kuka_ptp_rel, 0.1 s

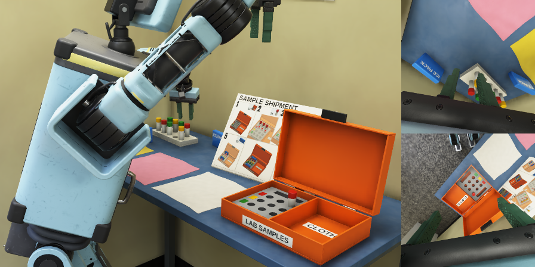R joints 152 9 -89 62 -53 115 -118, 430 -45 534, 0 0 -100, 0 100 0, 110. L joints 83 105 -71 116 79 -79 79, 316 597 156, 10 23 -97, -91 42 1, 35. Torso joints 466. Base. Camera 93 -1263 636, 15 95 -28, 99 -15 2

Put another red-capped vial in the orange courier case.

L: PTP_REL {A1 -0.50, A2 -0.98, A3 0.14, A4 -4.75, A5 0.43, A6 0.42, A7 -1.32}
